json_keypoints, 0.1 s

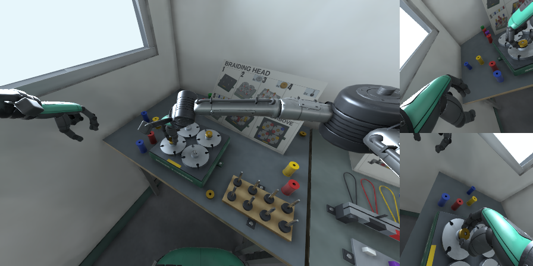R 496 113 91, -1 0 -100, 80 59 0, 18, tips 14 31 124, 23 65 125, 6 63 124, -10 41 57, -22 41 52. L 467 388 157, 0 0 -100, -97 26 0, 38, tips 15 -20 124, 24 -73 125, 6 -73 126, -10 -40 66, -21 -39 60. Base. Head 1 36. Camera 155 1 469, 71 1 -71, 2 -100 0
{"right": {"points": [496.9, 112.9, 211.3, 480.8, 101.7, 91.4, 511.6, 124.4, 91.2], "thumb": [14.1, 30.8, 123.8], "index": [23.4, 64.7, 125.2], "middle": [5.6, 63.5, 124.5], "ring": [-9.7, 41.0, 56.8], "little": [-21.5, 40.8, 51.8]}, "left": {"points": [467.1, 388.2, 276.8, 438.5, 395.5, 156.9, 494.7, 380.7, 156.7], "thumb": [14.9, -20.1, 124.2], "index": [23.5, -73.0, 125.3], "middle": [6.2, -73.3, 125.6], "ring": [-9.5, -40.3, 65.8], "little": [-21.5, -38.9, 59.9]}, "base": [0.0, 0.0, 0.000], "head": [0.017, 0.628]}

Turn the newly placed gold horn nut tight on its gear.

{"right": {"points": [498.3, 113.6, 211.0, 486.0, 111.2, 91.1, 509.0, 114.8, 90.9], "thumb": [17.1, 52.9, 115.8], "index": [21.4, 51.7, 121.2], "middle": [5.6, 54.5, 120.5], "ring": [-10.6, 43.0, 55.8], "little": [-21.4, 41.5, 51.0]}, "left": {"points": [467.4, 388.3, 276.6, 438.9, 395.7, 156.7, 495.1, 380.7, 156.6], "thumb": [15.1, -20.0, 124.1], "middle": [6.2, -73.5, 125.6], "little": [-21.1, -39.2, 59.6]}, "base": [0.0, -0.1, 0.000], "head": [0.020, 0.629]}
